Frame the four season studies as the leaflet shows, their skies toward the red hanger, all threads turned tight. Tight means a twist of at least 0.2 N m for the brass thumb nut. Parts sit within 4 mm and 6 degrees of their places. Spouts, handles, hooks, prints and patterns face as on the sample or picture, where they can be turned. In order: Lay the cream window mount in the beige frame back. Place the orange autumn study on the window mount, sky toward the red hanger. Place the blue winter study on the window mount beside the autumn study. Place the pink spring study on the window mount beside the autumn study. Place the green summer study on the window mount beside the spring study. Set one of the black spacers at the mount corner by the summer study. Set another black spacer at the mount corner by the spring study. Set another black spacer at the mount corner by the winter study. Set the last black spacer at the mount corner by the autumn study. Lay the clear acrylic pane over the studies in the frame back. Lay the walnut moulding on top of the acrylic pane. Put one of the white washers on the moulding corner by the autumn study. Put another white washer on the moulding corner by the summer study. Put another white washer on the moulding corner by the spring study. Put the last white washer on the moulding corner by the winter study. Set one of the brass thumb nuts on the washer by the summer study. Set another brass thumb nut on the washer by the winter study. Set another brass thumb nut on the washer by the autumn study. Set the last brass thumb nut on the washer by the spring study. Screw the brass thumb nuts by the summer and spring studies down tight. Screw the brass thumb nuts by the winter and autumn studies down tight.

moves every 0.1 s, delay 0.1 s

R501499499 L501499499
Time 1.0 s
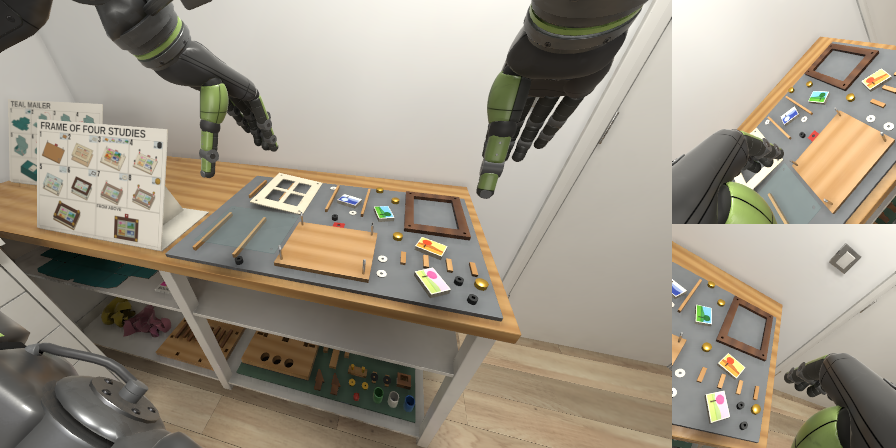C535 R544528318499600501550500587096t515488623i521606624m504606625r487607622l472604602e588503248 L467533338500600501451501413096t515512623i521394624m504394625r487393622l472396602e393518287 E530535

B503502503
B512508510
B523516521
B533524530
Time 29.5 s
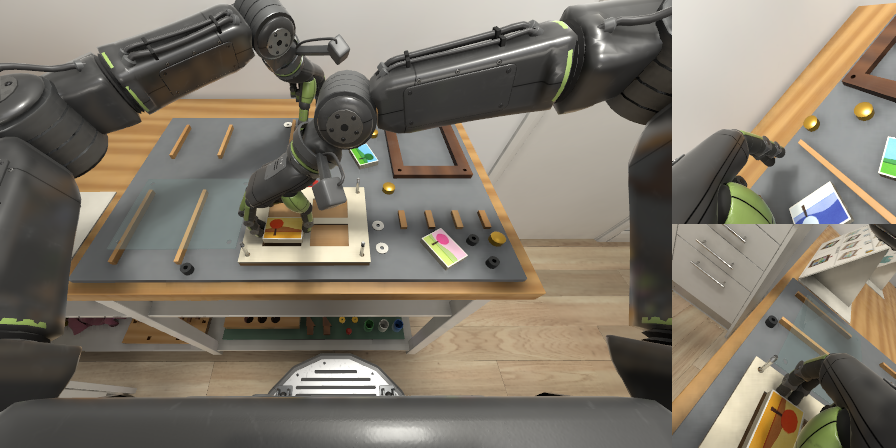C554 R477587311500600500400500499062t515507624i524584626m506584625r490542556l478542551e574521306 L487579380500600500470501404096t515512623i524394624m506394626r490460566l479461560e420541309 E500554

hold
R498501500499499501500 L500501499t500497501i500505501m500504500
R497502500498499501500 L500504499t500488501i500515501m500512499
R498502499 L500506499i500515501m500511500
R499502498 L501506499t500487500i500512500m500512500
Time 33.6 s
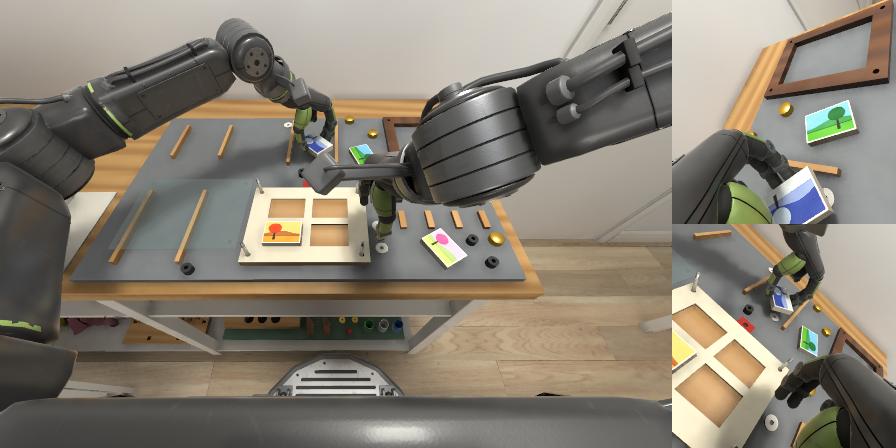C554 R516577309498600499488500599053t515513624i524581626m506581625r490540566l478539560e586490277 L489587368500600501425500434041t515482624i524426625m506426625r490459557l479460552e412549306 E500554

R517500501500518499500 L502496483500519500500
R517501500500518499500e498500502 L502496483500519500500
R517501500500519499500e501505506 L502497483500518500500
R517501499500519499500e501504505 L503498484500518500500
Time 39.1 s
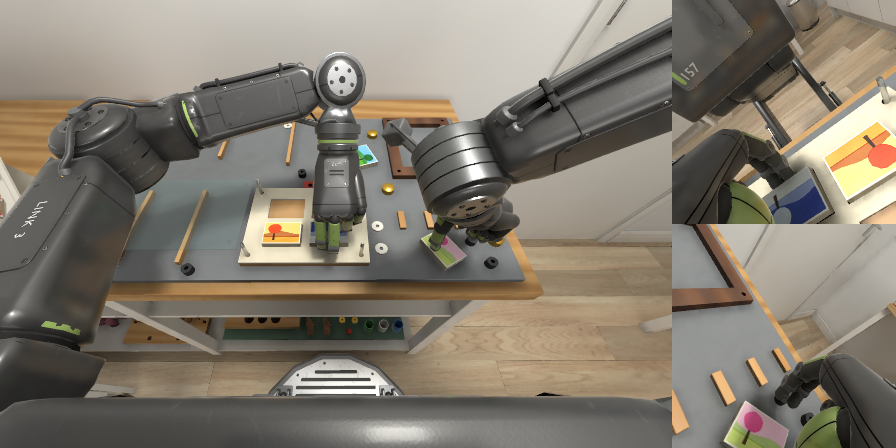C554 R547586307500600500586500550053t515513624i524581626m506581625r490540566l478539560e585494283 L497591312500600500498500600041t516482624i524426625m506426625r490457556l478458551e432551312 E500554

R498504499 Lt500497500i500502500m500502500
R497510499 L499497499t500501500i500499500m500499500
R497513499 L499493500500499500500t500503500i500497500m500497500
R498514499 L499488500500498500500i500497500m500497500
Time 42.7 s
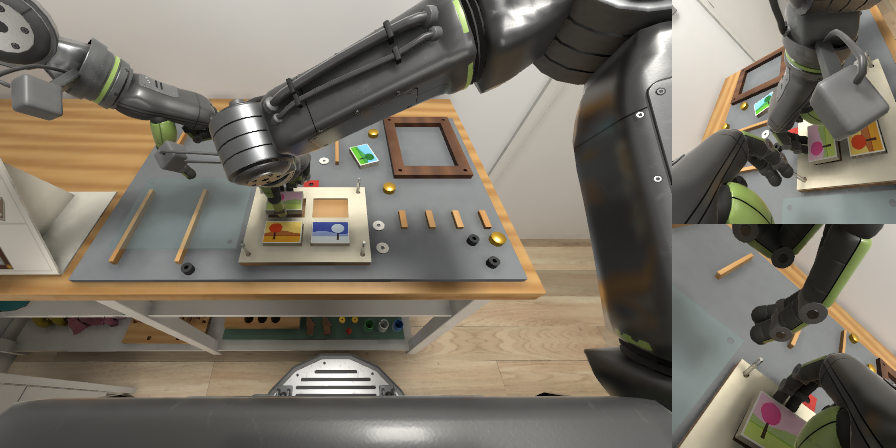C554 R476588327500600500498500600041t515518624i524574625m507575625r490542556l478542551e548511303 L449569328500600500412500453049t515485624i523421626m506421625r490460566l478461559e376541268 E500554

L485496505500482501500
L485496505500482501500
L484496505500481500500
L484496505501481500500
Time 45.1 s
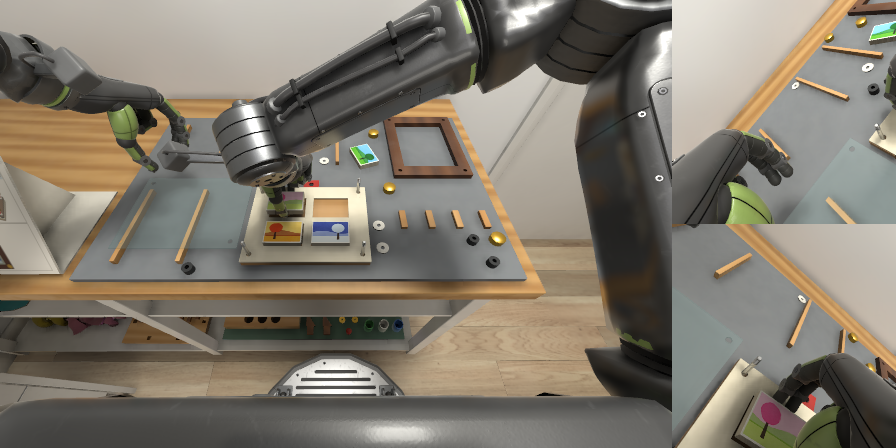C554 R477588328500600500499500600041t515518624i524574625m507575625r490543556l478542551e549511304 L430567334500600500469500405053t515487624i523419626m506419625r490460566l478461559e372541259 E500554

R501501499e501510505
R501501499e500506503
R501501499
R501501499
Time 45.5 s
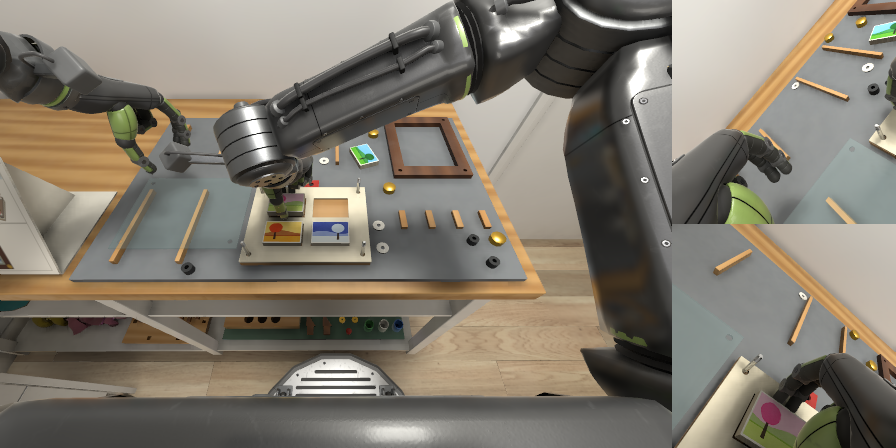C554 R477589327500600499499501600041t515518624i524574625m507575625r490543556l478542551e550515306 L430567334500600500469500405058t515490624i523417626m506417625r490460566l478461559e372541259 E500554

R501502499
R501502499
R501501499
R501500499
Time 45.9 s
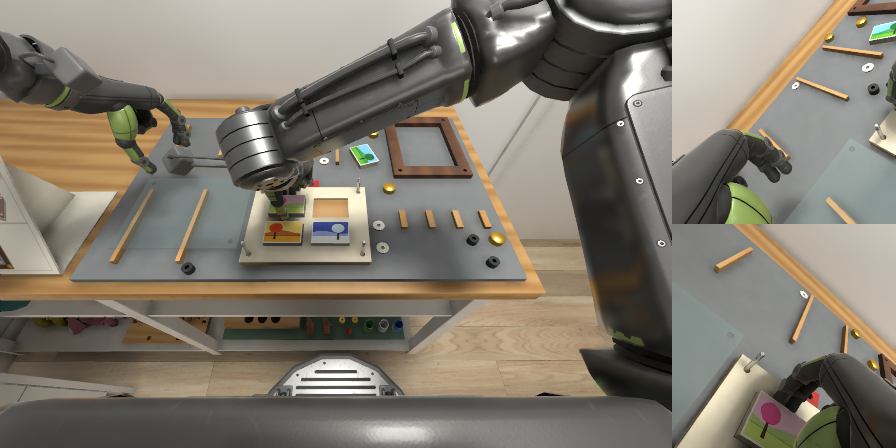C554 R477590327500600499499501600041t515518624i524574625m507575625r490543556l478542551e549515306 L430567334500600500469500405058t515490624i523417626m506417625r490460566l478461559e372541259 E500554

Rt501511498i499495499m499495499
Rt500504500i500498500m500498500
R501497499t500499500i500501500m500501500
R502491499t500497500i500503500m500503500
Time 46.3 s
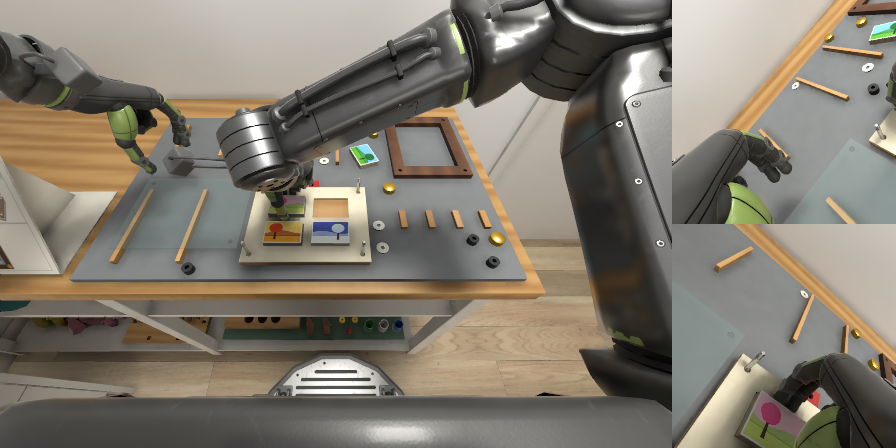C554 R477590327500600499499501600043t515517624i524575625m507575625r490543556l478542551e549515306 L430567334500600500469500405058t515490624i523417626m506417625r490460566l478461559e372541259 E500554

R504485500501499500500t500497500i500503500m500504500 L503499500
R514481500501498500500 L510500502500502500500
R526479501500496500500i500502500m500501500r500499502l500499501 L518502505500505500500
R538479503499495500500r501497504l501497503 L529503510500508500500
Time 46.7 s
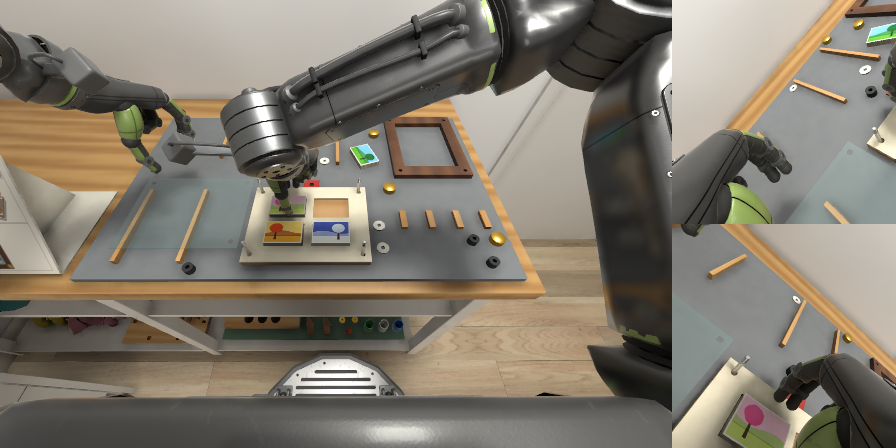C554 R481584328500600500497500600049t515514625i524578625m507579625r490543556l478542551e553513305 L432568335500600500467500406058t515490624i523417626m506417625r490460566l478461559e373540260 E500554

R546481503499494500500r500498506l501498505e551492490 L538504513500511500500
R549483503500493500500t500501500r500500504l501499503e555495486 L545506515500513500500
R550485503500493500500r500500503l500500502e556499482 L547507516500514500500
R549486503500494500500r500500502l500500502 L548507517501514500500
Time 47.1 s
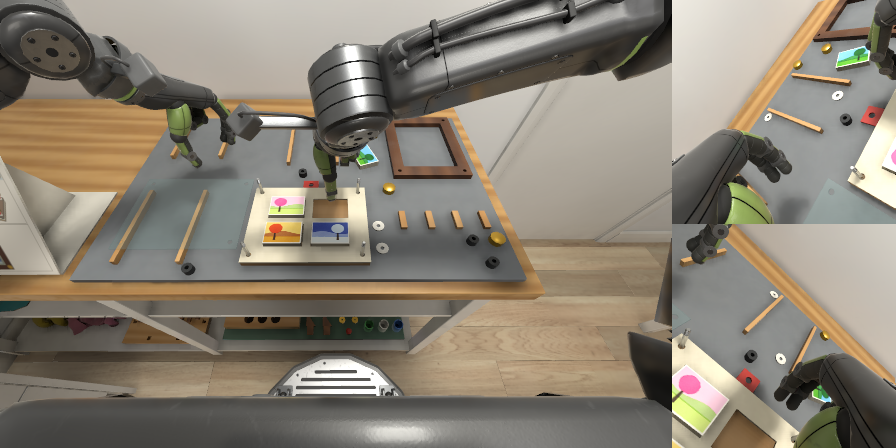C554 R500577330500600500488500599049t515514625i524579625m507579625r490541562l479539556e575510301 L449571342500600499452499413058t515490624i523417626m506417625r490460566l478461559e378538272 E500554

R550486503500494500500i499500500r500500502 L548507517501514500500e527496535
R550488503499493500500r500500502 L548507517501514500500e529498534
R551489504499493500500r500500502l501500502 L548508517500514500500e532500533
R551489504500494500500r500500502 L548508517500514499500e535502532
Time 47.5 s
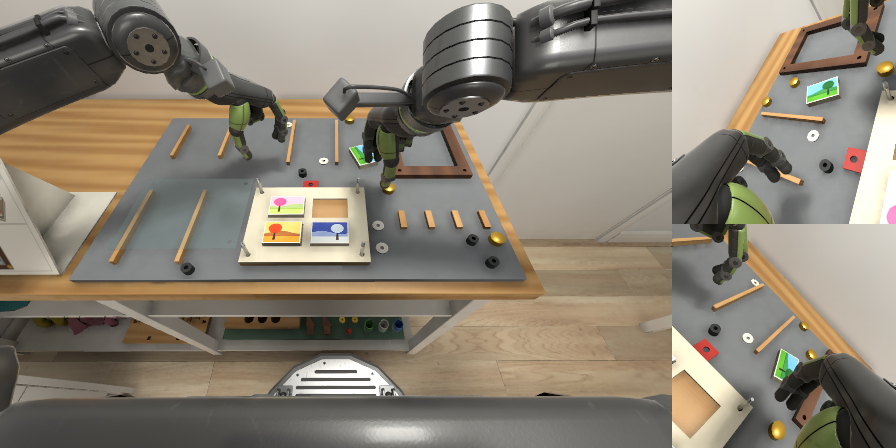C554 R518572331500600500479500598049t515515625i524579625m507579625r490541564l478539557e598513291 L466574349499600500436500423058t515490624i523417626m506417625r490460566l478461559e389537288 E500554

R550490503500494500500r500500502 L548508517501514499500
R550491503500493500500l500500501 L547507517501514500500
R550492504500493500500 L547509517501514500500
R547494504500494500500 L547509517500513499500
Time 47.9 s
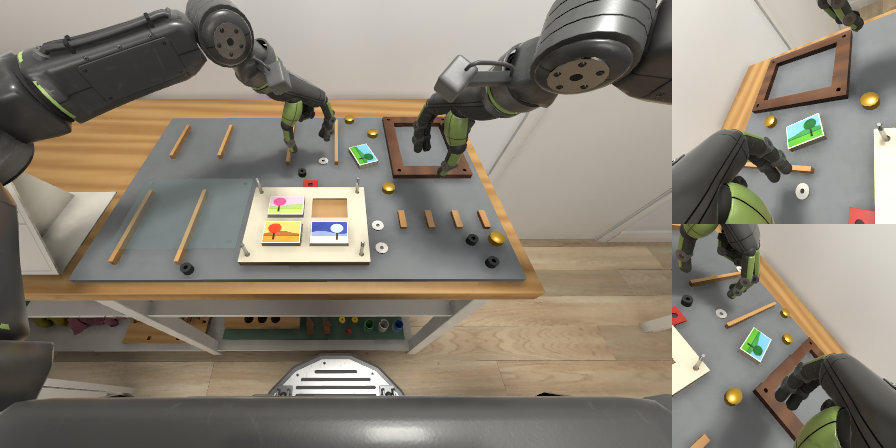C554 R543567333499600500469500595049t515515625i523579625m507579625r490541566l479539559e617522276 L489578358499600500420499440058t515490624i523417626m506417625r490460566l478461559e405538301 E500554

R543495503500495499500e520517473 L546510517500513499500e547508521
R533499502500495499500e513512480 L543511516501513500500
R522501501 L538511514501512500500
R510501500500498500500 L528511510501509499500
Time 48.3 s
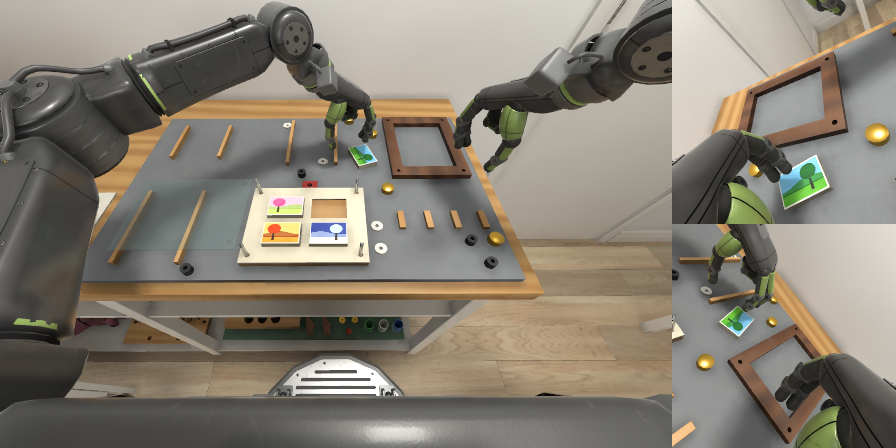C554 R559567335500600500462500592049t515515625i523579625m507579625r490541566l479539560e626530265 L508583365499600499410499457058t515490624i523417626m506417625r490460566l478461559e425542310 E500554

L518509507501506499500
L508505503501503499500
hold
R499499499 L498499499500500500500
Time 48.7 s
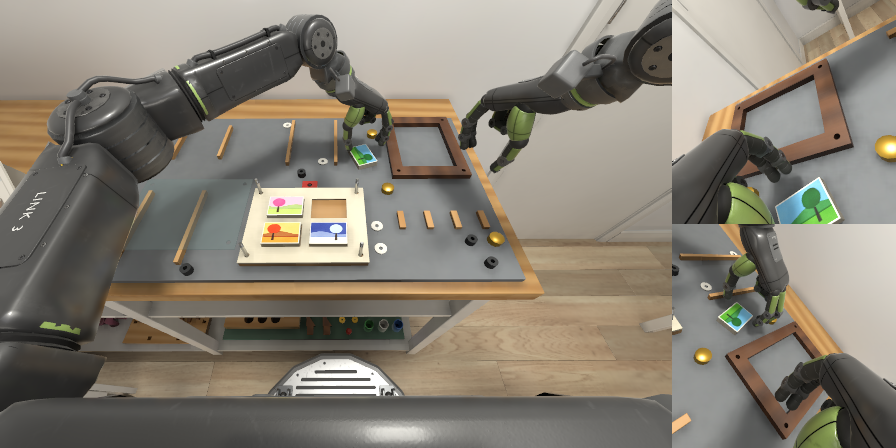C554 R561567335499600500461500592049t515515625i523579625m507579625r490541566l479539560e627532263 L515587368500600500406500465058t515490624i523417626m506417625r490460566l478461559e436546313 E500554

hold
hold
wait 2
R498498499 L498498499
R497498499 L497498499
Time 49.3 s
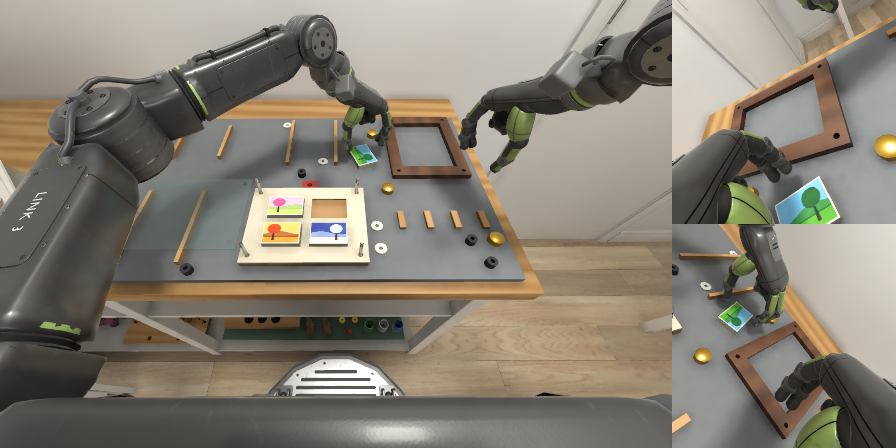C554 R561567335500600500461500592049t515515625i523579625m507579625r490541566l479539560e627532263 L515587368500600500406500465058t515490624i523417626m506417625r490460566l478461559e436546313 E500554

hold
hold
hold
R499501494500497500500t500510500i500489500m500490500 L499508500
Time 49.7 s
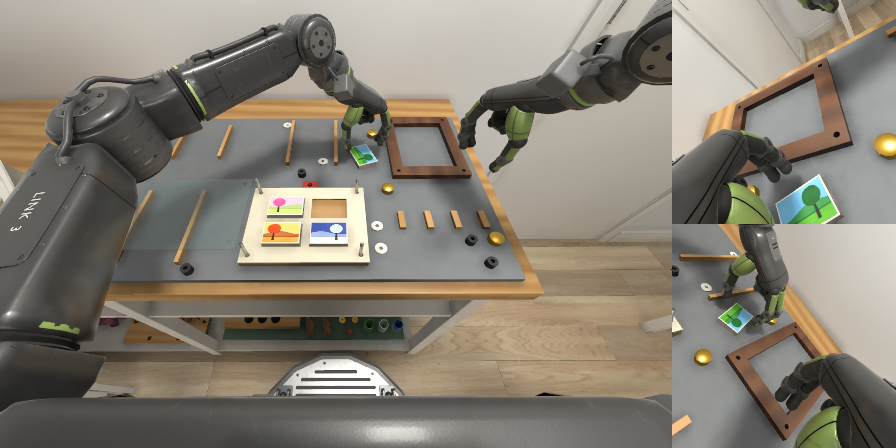C554 R561567335500600500461500592049t515515625i523579625m507579625r490541566l479539560e627531263 L515587368500600500406500465058t515490624i523417626m506417625r490460566l478461559e435546313 E500554

R500503489500494500500t500504500i500498500m500498500r500500499 L499516500501500500500
R501506483500489500500t500504500i500497500m500496500r500499500 L499517499
R502508478500485500500t500504500i500496500m500495500 L499513499t500494500i500505500m500505500
R503510475500483500500i500495500m500495500 L500508499
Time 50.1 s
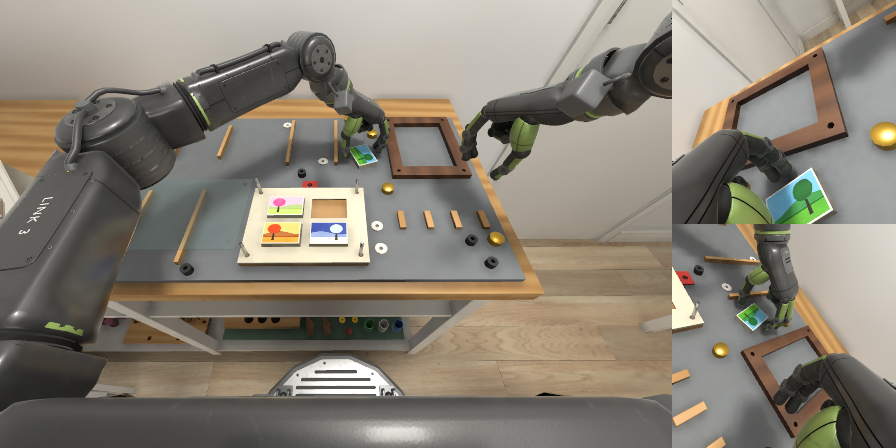C554 R561570330500600500450500587039t515520625i523575626m507574625r490540566l479539560e629534260 L515593368500600500406500465058t515490624i523417626m506417625r490460566l478461559e435549313 E500554

R503510474500482500500t500505500i500495500m500496500 Lm500505500
R502510474500482500500t500505499i500497499m500497499r500500499 L499499499t500496500i500505500m500505500
R502511473499482500500t500501500i500499500m500499500r500501500 Lt500496500i500505500m500505500
R502512473499482500500 Li500505500m500505500
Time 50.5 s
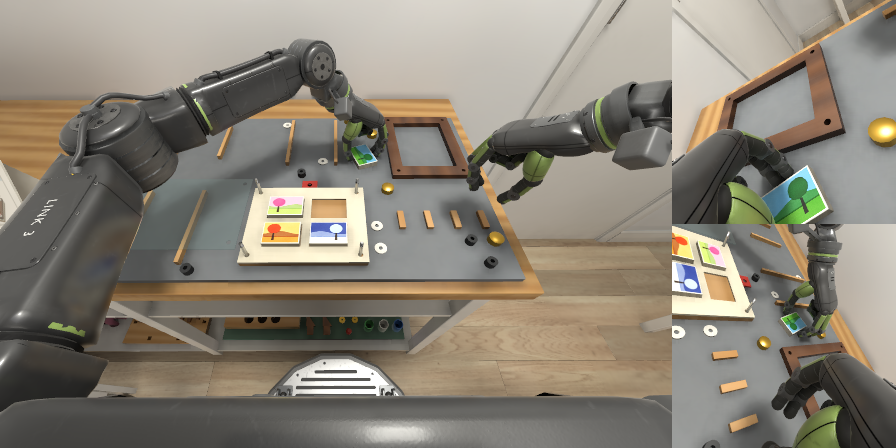C554 R563575319500600500429500571027t515526624i523568625m507568625r490540566l479539560e632541252 L515595368500600500406500465045t515483625i523423626m506423626r490460566l478461559e435551313 E500554

R503512474500482501500 Lt499500500i500501500m500501500
R503512473500481501500 Lt500495499i500502499m500502499
R502512474500481500500 Lt500489498i500504499m500504498r500500497l501500498
R502512476500482500500 Lt501486498i500506499m500506498
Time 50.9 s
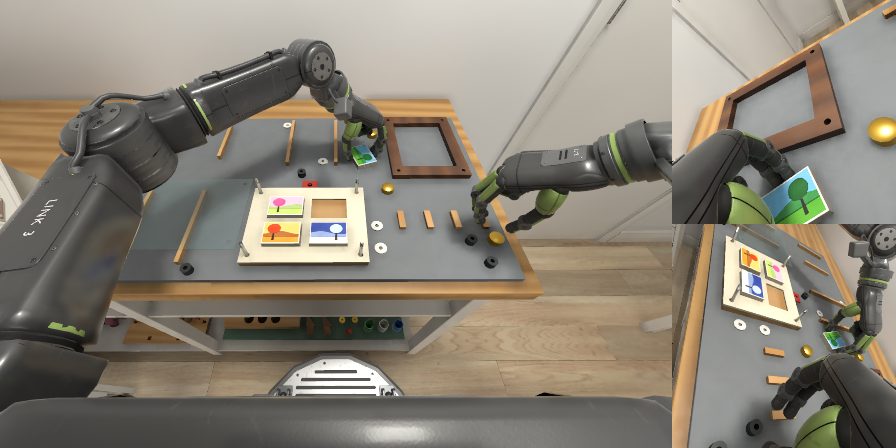C554 R564580308499600500413499549028t515525625i523569626m507568625r490541566l479539560e634547244 L515594368500600500406500465043t515483624i524425625m506425625r490460566l478461559e435551313 E500554

R502512478499484500500 L499498499r500500497l501500497
R501510484499488500500 L499492498500498499500t501487498i499507499m500507499r500500497
R500508490500491500500 L498485495500494499500r500500497l500500498
R500504495 L494481490500489500500r500500497l500500498e486481497
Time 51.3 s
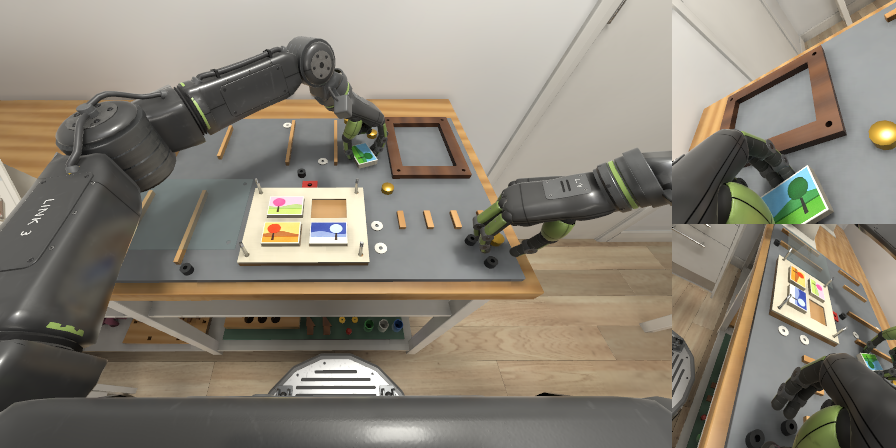C554 R565586301499600500404500529028t515525625i523569626m507568625r490541566l479539560e634550239 L515593368500600500407500463041t515482624i524425625m507425625r490460562l479460556e434550313 E500554

L491479484500485501500
L490479479500483500500r500500497l500499498
L489480476500481500500
L488483474500480500500
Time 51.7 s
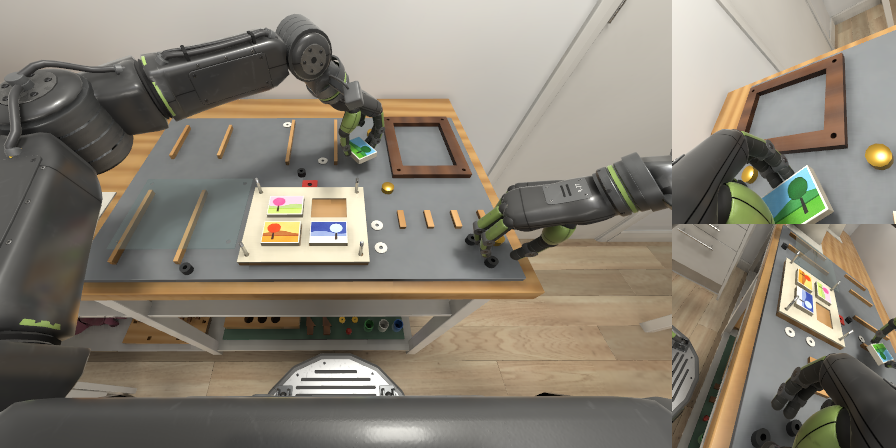C554 R566586300499600500404499527028t515525625i523569626m507568625r490541566l479539560e634550238 L511584361500600501418500443041t515482624i523425625m507425625r491460559l479460554e427541311 E500554

L487483474500481500500r499499498l500499498
L487485473499481500500
L487486473499480500500
L486489472499480500500m499507498r500498499
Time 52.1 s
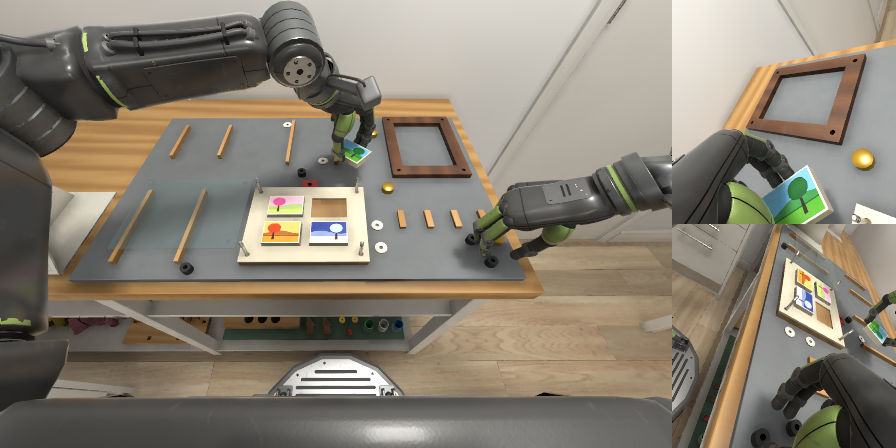C554 R566586300499600500404499527028t515525625i523569626m507568625r490541566l479539560e635550238 L507577350500600501438501422041t515482624i523425625m507425625r490459557l478459552e419532307 E500554

L486492471500481500500e493481491
L486496471500481500500e496482492
L487500471499481500500
L487507473499480500500
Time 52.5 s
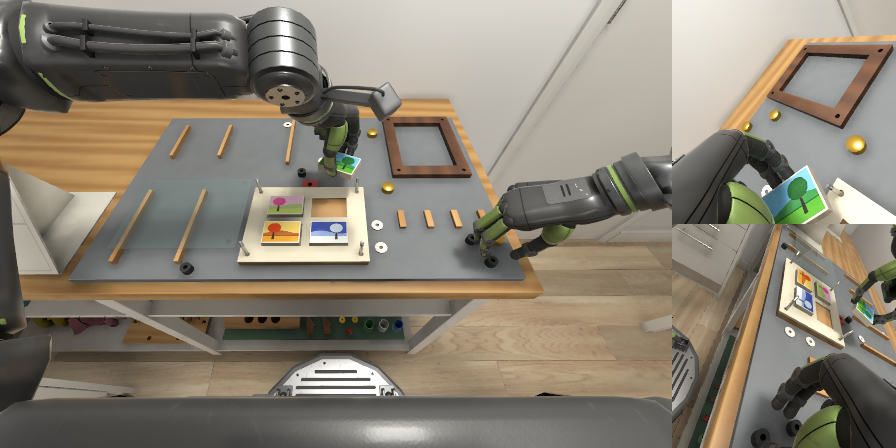C554 R566586300499600500404499527028t515525625i523569626m507568625r490541566l479539560e635550239 L501575338500600501462501407041t515482624i523425625m506425625r490458556l478459551e415524303 E500554

L488514476499480500500
L492520482500482500500
L495523489500483501500
L497521494500486501500
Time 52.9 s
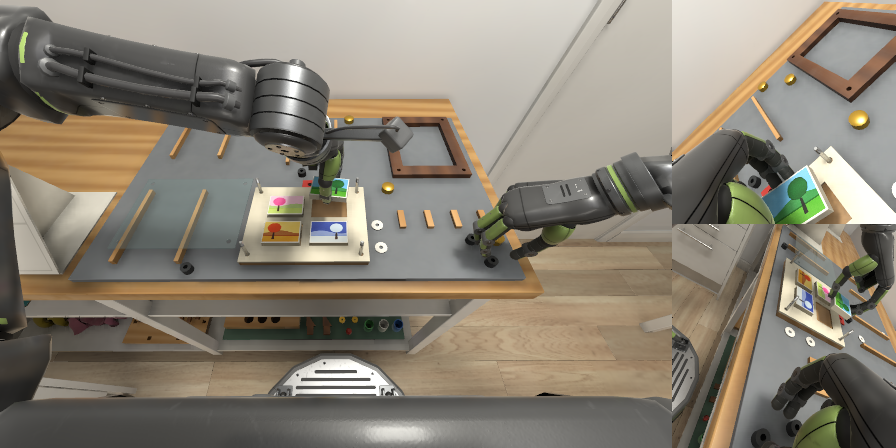C554 R566586300500600500404499527028t515525625i523569626m507568625r490541566l479539560e635550239 L497582329500600501489501401041t515482624i523425625m506425625r490458556l478459551e417523303 E500554

L498515497499491500500
L498507499499495500500
L499502499500498500500
hold
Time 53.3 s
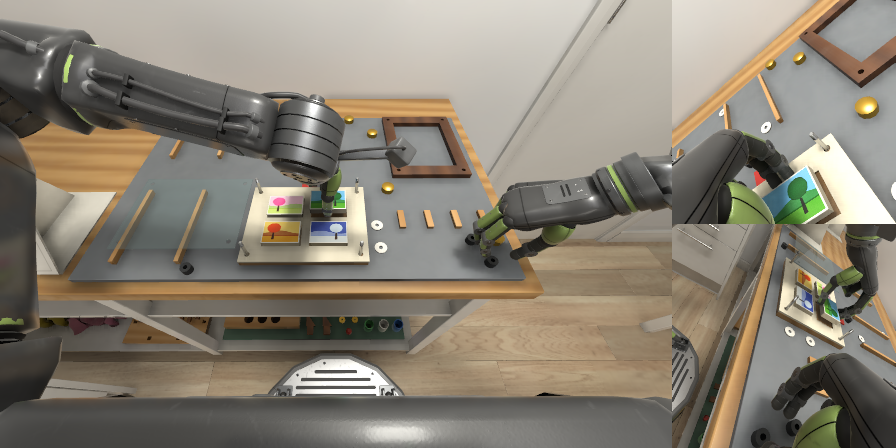C554 R566586300499600500404499527028t515525625i523569626m507568625r490541566l479539560e635550238 L496588328500600500501500400041t515482624i523425625m506425625r490458556l478459551e421525306 E500554

hold
L499499500
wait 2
L499500500
hold
L499499500
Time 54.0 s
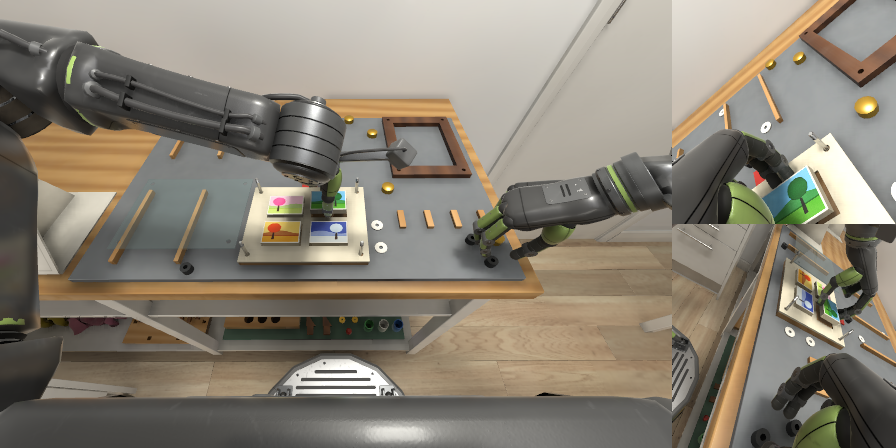C554 R566586300500600500404499527028t515525625i523569626m507568625r490541566l479539560e635550239 L497588328500600500502500400041t515482624i523425625m506425625r490458556l478459551e421525306 E500554

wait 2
R501508499 L500501500
R503517499 L500503500499501500500
R502518499 L500504500e501499500
R501515499t500506500i500495500m500495500 L499503500
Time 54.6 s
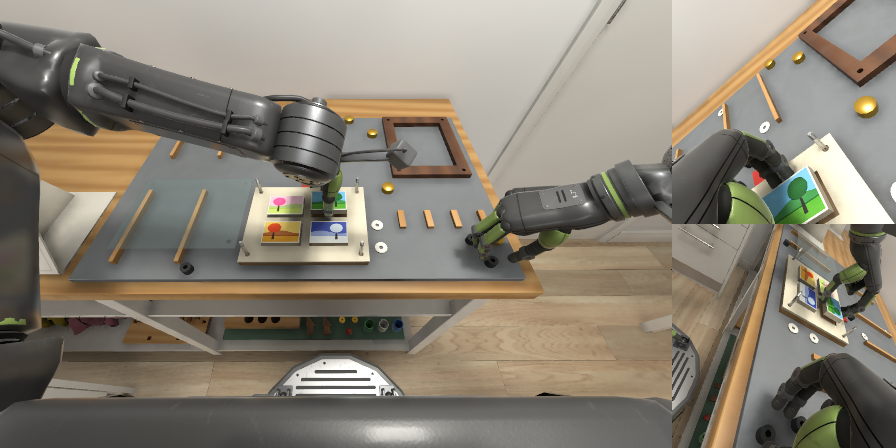C554 R566590300500600500404500527028t515525625i523569626m507568625r490541566l479539560e635551237 L497589328500600500501500400041t515482624i523425625m506425625r490458556l478459551e422526306 E500554

R500509500500500499500 L499502499
Ri500494500m500495500 L499502499
Rt500505500i500494500m500494500 L499502499
R499499499t500505500i500494500m500495500
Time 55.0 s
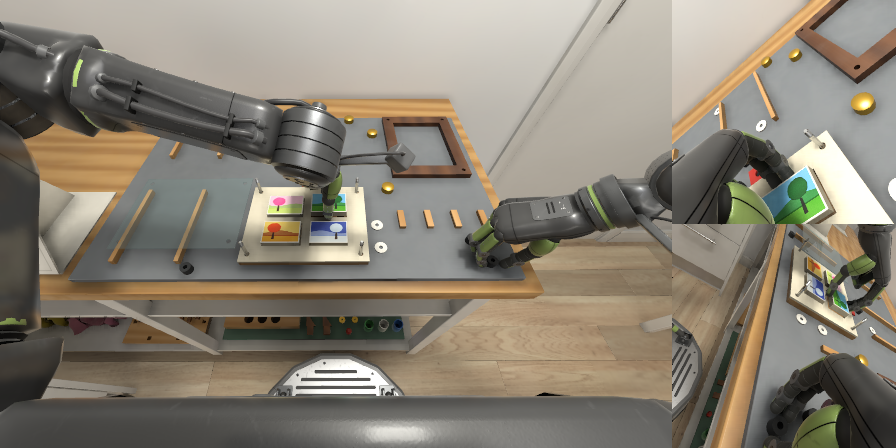C554 R567594300500600500404500527018t515531625i523564626m507564625r490541566l479539560e635551237 L497590328500600499501499400041t515482624i523425625m506425625r490458556l478459551e422526306 E500554

Rt500505500i500494500m500494500 L499500499
Rt500500499i500494500m500499500 L499500500t501490499i500505500m500505499r500499500
Rt500504499i500498499m499498499 Lt500497500i500502500m500502500r500499500
Rt500510497i499497498m499496498r500500498l500500499 L499498500t500501500i500499500m500499500r500501500
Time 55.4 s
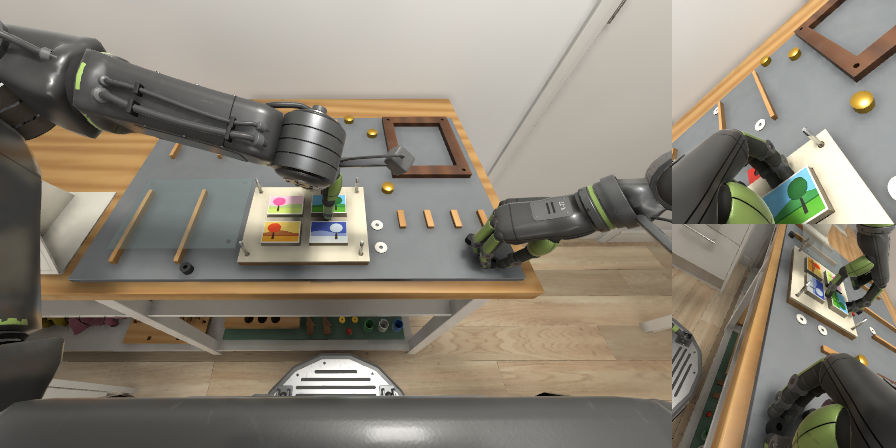C554 R567594300500600500404500527012t515532625i524558626m507560626r490541566l479539560e635552237 L497591328500600499501499400041t515482624i523425625m506425625r490458556l478459551e422526306 E500554

Rt501515496i499497498m499494497r500500497l501500497 L499492500t500503500i500496500m500496500r500501500
R498498500t501512497m500495498 L498487502500502500500t500496500i500502500m500502500r500502510l501502508
R496491501500501500500t501510497r500500497l501501497 L494486509501507500500t500491499i500505500m500505499r500502509l501502507
R492484504500502500500r500500497l501500497 L489489516500511499500t501486498i500508499m500508498r500500504l500501503
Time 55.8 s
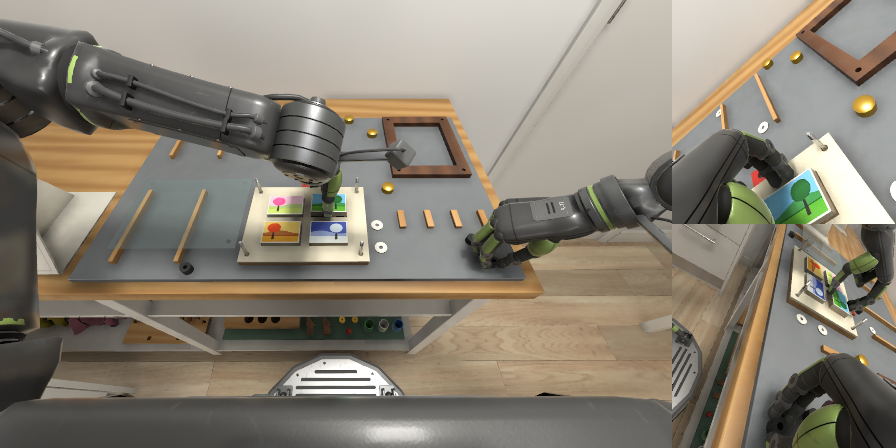C554 R567594300500600500404500527010t515534625i524558625m506560626r490541564l479539557e635551237 L497588329500600499500499400046t515484625i523423625m506423625r490459558l479459553e421525306 E500554

R482480511500505500500i499495498m500494497 L484492524500514499500t500496500i500504500m500504500r500500503l500500503
R472480519500508500500t501510497r500500497l500500498 L482495529500517500500t500502500i500501500m500500501
R464482524500510500500e492474541 L481498531500518500500t500499500i500502500m500501500r500500502l500500502
R460485527500510499500t501511497r500501497l500500498 L481499531500518499500t499499500i500502500m500502500r500500501l500500501
